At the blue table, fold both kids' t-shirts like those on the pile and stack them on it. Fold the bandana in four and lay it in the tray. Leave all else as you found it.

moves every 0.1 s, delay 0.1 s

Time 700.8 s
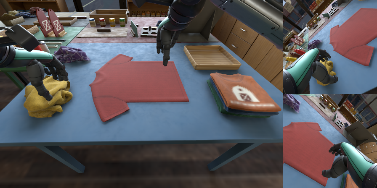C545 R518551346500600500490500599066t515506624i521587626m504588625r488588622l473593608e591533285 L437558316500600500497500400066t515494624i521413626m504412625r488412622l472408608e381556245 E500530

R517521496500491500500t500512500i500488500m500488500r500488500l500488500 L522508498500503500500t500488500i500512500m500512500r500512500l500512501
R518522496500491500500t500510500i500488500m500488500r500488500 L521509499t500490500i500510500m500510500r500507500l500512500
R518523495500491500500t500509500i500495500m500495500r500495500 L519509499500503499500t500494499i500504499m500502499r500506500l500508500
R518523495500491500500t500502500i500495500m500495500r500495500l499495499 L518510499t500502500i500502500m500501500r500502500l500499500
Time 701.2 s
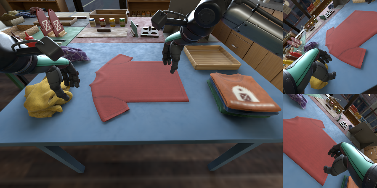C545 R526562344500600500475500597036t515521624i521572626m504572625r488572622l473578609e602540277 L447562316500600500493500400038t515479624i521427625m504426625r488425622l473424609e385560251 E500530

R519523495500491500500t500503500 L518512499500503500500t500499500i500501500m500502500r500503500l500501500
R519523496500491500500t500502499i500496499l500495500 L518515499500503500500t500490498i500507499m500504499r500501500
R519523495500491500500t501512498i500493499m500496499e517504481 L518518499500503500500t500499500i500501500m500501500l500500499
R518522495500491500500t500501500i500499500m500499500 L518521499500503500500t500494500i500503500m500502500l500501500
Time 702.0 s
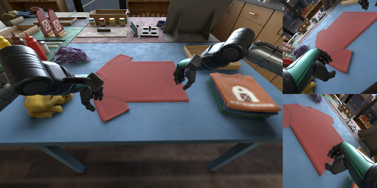C545 R540579340500600500453500588025t515528624i521567625m504568625r488570622l472572609e614545263 L462577316500600500485500401034t515477624i521429626m504428625r488427622l473425609e391567254 E500530

R511513497500495500500i500501501 L512517500500502500500
R509510498500496500500 L509514500
R506507498500497500500 L506511500501501500500
R503503499 L503506500
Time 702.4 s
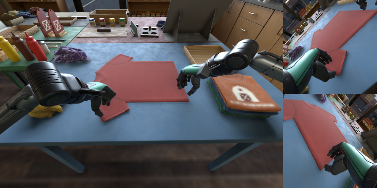C545 R544585339500600500447500585030t515524624i521569626m504569626r488570622l472572609e617546259 L466584316500600500483500401035t515478624i521428625m504428625r488427622l473425609e393571254 E500530

R501501500
hold
hold
R500503500 L500502499
R500506499 L501505499
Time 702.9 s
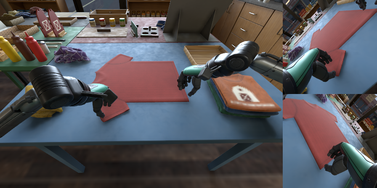C545 R545585339500600500446500584030t515524624i521569626m504569626r488570622l472572609e617546258 L467585316500600501482500402035t515478624i521428625m504428625r488427622l473425609e393571254 E500530

R500508499 L501508500
R500509500 L501510500
R500509500 L501509500
R500507500 L501506500
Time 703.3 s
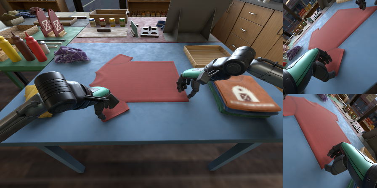C545 R545589339500600500446500584030t515524624i521569626m504569626r488570622l472572609e617547258 L467589316500600500482500402035t515478624i521428625m504428625r488427622l473425609e393572253 E500530

R500503500 L500503500
hold
hold
R500502500 L500502500m500499500
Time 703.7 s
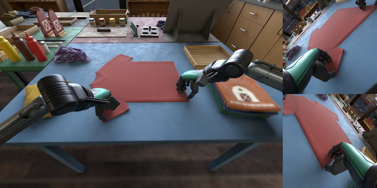C545 R545590339500600500446500584030t515524624i521569626m504569626r488570622l472572609e617547258 L467590316500600501482501402035t515478624i521428625m504429625r488427622l473425609e393573252 E500530

R500503500 L500504500
R500503500
L500504500499500500500
R500501500
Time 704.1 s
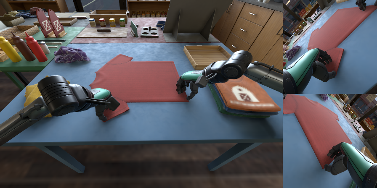C545 R545591340500600501446499584030t515524624i521569626m504569626r488570622l472572609e617548258 L467591316500600501482501402035t515478624i521429625m504429625r488427622l473425609e393573252 E500530

Rt501500500
Rt501502500i500498500m500498500r500498500l500497500 Lt500498500i500502500m500501500r500503500l500502500
R499502501t501506499i500495499m500498499r500493500l500493500 L500503501t500494499r500506500l500506500
Rt501514497i500491498m500496499l500493500 L500502501t501481496i500509498m500504499
R499502502t502525492i500486496m500493498r500495500l500495500 L500502502t503470490i500515496m500507498
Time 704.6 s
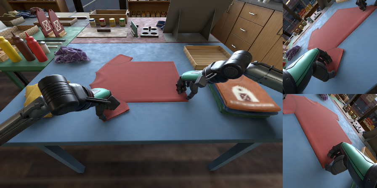C545 R545591340500600501446499584025t515527624i521566625m504568625r488566622l472568609e617548258 L467590317500600501482501402031t515475624i521430625m504430625r488431622l473429609e393573252 E500530

R499502502t503529488i499484494m500491497r500497500l500497500 L501502502t503470488i499517495m500509497r500502500l500503500
Rt503523489i499487495m500492497r500497500l500497500 L501501502t502480491i499513496m500508498r500504500l500504500
R499500501t502517492i499488496m500494498r500497500l500497500 L500500502t502488495i499510497m500506499r500504500l500505500
R499500502 L500500502t502487495i500512497m500505500r500505500l500504500
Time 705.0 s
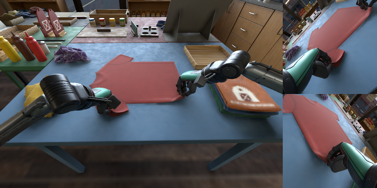C545 R544592340500600500446500584000t516544619i520559623m504561623r488561622l472563609e616548259 L468591317500600500482500402000t516453618i520440623m504440622r488436622l472435609e394573253 E500530

R499500502t503518492i500486496m500494499r500497500l500497500 L500500503t502486494i500513496m500504500r500504500l500504500
R499500502t503519491i500485495m501493499r500497500l500497500 L500501503t502485493i500515495m500505499r500504500l500504500
R499501502t503520490i500484494m501493498r500497500l500497500 L501501503t502484492i499516495m500505499r500504500l500504500
R499501502t503521490m501492498r500497500l500497500 Lm500505499
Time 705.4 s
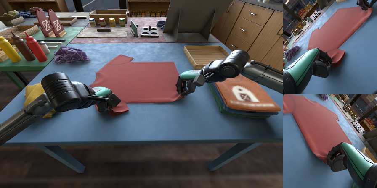C545 R544592341500600500446500584000t516544620i521558624m504559624r488558622l472560609e616548259 L468591318500600500482500402000t516453619i521440624m504442622r488441622l472439609e394573253 E500530

R499501502i499483494m500492497 L500501502t502483492r500502500l500502500
R499501501t502522489r500498500 L500501502t503482491i500517494m501505499r500502500l500502500
Ri498482493m500492496r500498500l500498500 Lt503481491r500502500l500502500
Rt502522489m500492497r500498500 Lt503481490i500518493m500506498r500502500l500502500
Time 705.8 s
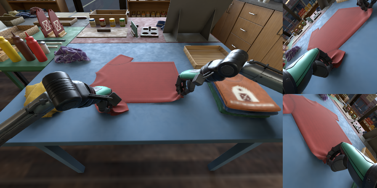C545 R544591342500600501446500584000t517544621i522558625m504558624r488555622l472557609e616548260 L468591319500600500482500402000t516453620i521440625m504444623r488444622l472442609e394573254 E500530

Lt502480490i499518493r500502500l500502500
Rt502524488m500491497l501499500 Li499519493r500502500
Ri497482492r500499500 Lt502480490m501506498
Rt502525487m501491496l500499500 Lt503479489l500501500
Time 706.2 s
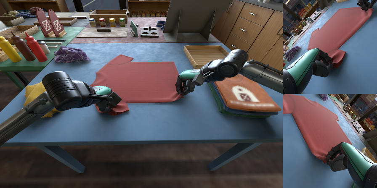C545 R543591342500600501446500584000t517544621i522558625m504558625r488553622l473555609e616548260 L468590319500600500483500402000t516453620i523442625m504444624r488446622l472444609e395573254 E500530

Ri498480492m501491496r500499500l500499500 Li497519492m501507497r500501500l500502500
Rl500499500 Lt503479489r500502500
hold
Rt504525487m500491496r500499500l500499500 Li496519492m500508497
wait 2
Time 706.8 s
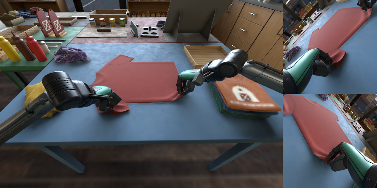C545 R543591342500600501446499584000t515544621i518558625m504556625r488552622l473554609e616548260 L468590319500600500482500402000t516452620i523442625m504444624r488448622l472446609e395573254 E500530

Rt504526487 Lt504478489i498520492l500501500
Ri501479492 Lt504478488
Rl500499500
Rt505526486m502491496r500499500 Li498521491m501509496r500501500
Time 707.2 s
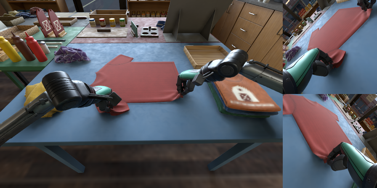C545 R543591342500600501446499584000t514544622i516558626m503556625r488551622l472553609e616548260 L468590319500600500482500402000t516452621i522441626m504445625r488448622l472447609e395573254 E500530

Rt506527486i504478491m502491496
Rl500499500
Rm500490496r500499500 Lt503478488i492516493r500501500l500501500
Rm500490495
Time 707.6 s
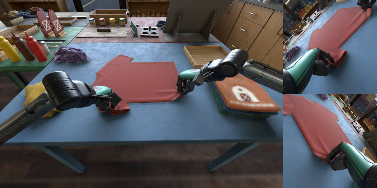C545 R543591342500600501446499584000t515544622i518558626m505556625r488550622l472552609e616548260 L468591319500600500482500402000t517451620i529446625m504445625r488449622l472447609e394573254 E500530

L500502500
Rt504528485i501477490m501490495r500499500l500499500 Lt504479488i493517492m501509496
Li494518492
Lt505479488i496519492
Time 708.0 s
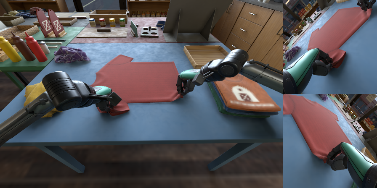C545 R543591342500600501446499584000t516544622i521558626m504556625r488550622l472551609e615548260 L468590319500600500482500402000t512450620i521444625m503444625r488450622l472448609e394573254 E500530

hold
Rt502528485
Ri497478491 Li502521491r500501500l500501500
hold
hold
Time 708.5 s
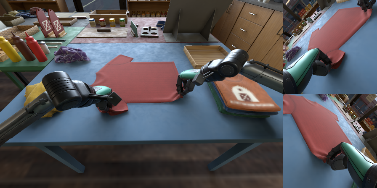C545 R543591342500600501446499584000t516544622i519558626m505555625r488549622l472551609e615548260 L468590319500600501482501402000t510450619i517443626m503443626r488450622l472448609e394573254 E500530

Ri503477490
Rm500491496
hold
Ri503477490
hold
Rr500499500
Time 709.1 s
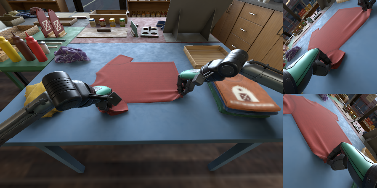C545 R543591342500600501446499584000t515544622i518558626m503554625r488549622l472551609e615548260 L468590319500600501482501402000t510450620i518443626m503442626r488451622l472449609e395573254 E500530

hold
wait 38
R499501500499501500500 L500498502
R499498501499503500500 L499492503
R500496501500505500500 L499486506500499500500m502513494
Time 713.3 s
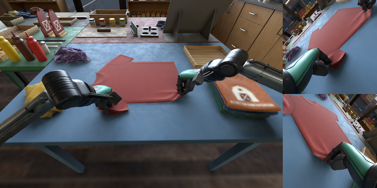C545 R543591342500600500447500585000t516544623i519558626m503553625r488548622l472551609e615548260 L468589319500600500482500402000t510450620i518443626m503442626r488451622l472449609e395573254 E500530

R500493501500507500500 L500481508500498500500
R500491502500509500500l500499500 L500478510500498500500
R500491503500509500500 L500478511500498500500
R500492503500509500500 L499481513500498500500
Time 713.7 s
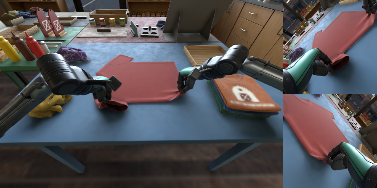C545 R543588342500600500457500590000t516544623i519558627m503553625r488548622l472550609e615548261 L468581323500600500485500401000t510450620i518443626m503442627r488451622l472449609e397572259 E500530

R499493503500510500500 L499483514500498500500
R499494503500510500500e497496506 L499486516500497500500
R500494504500510500500 L500488519500497500500
R500494506500511500500 L500489524500497500500
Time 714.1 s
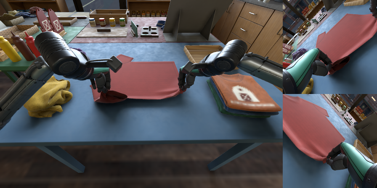C545 R543585344500600500470500595000t516544623i519558627m503553625r488548622l472550609e614547263 L467574329500600500489500401000t510450620i518443626m503442627r488451622l472449609e401569265 E500530

R500495507500512500500 L500490528500497500500
R500495508500513499500 L500491530501497500500
R500496508500513499500 L500492531501497500500
R500497508500512500500 L500494531501497500500
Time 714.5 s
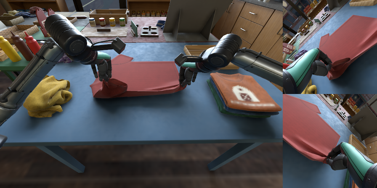C545 R543583347500600500490500599000t516544622i520558627m503553625r488548622l472550609e610547267 L467570343500600500493500400000t510450620i518443626m503442627r488451622l472449609e408565273 E500530

R500498508500512500500 L500497529501497500500e511490512
R500499508501512500500 L500501528501497500500
R499500507501512500500 L499504527501496500500
R500502507500512500500 L499509527500496500500
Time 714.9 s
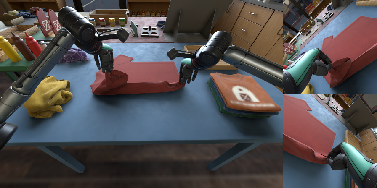C545 R543582350500600500506500600000t516544622i520558627m503553625r488548622l472550609e607547270 L467570354500600500497500400000t510450620i518443626m503442627r488451622l472449609e411563277 E500530

R500502508500512500500 L500512528500497500500
R500503509500513500500 L500514528501497500500
R500503508500513500500 L500515527501496500500
R500502507500511499500 L500516524501496500500
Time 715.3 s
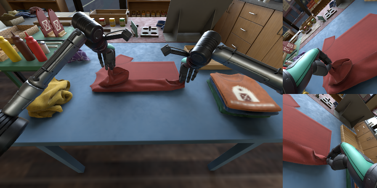C545 R543584354500600500524500597000t516544622i520558627m503553625r488548622l472550609e603548274 L467574366500600499502499400000t510450620i518443626m503442627r488451622l472449609e417561280 E500530

R500502506500509499500 L500515520501497500500
R500503504500507500500 L500512515501498500500
R500502503500506500500 L500510511
R500501501 L500505506501499500500
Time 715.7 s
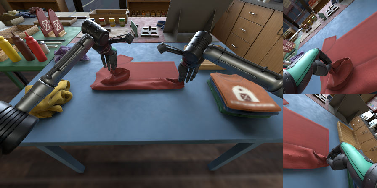C545 R543585356500600500536500593000t516544622i520558627m503553625r488548622l472550609e599549277 L467580374500600499506499400000t510450620i518443626m503442627r488451622l472449609e422561283 E500530

hold
L500500499
hold
hold
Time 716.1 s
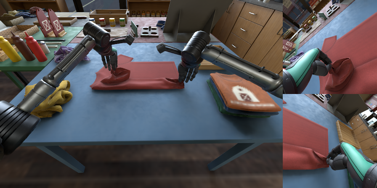C545 R543585357500600500538500593000t516544622i520558627m503553625r488548622l472550609e598549278 L467581375500600500506500400000t510450620i518443626m503442627r488451622l472449609e423561283 E500530

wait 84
R500501500 L500502502
R500502501 L500505505
R500503501 L500507507
R500503501 L500507508
